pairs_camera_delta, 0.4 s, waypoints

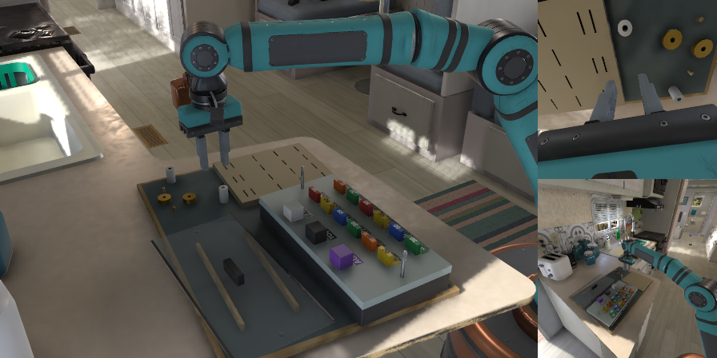R -106 -35 1125, 3 86 51, -88 27 -39, 32. Camera 608, -3 -86 -51

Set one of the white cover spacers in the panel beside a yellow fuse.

position x=+6 y=+10 z=-18 rotation rx=+0.0 ry=+0.0 rz=+0.1
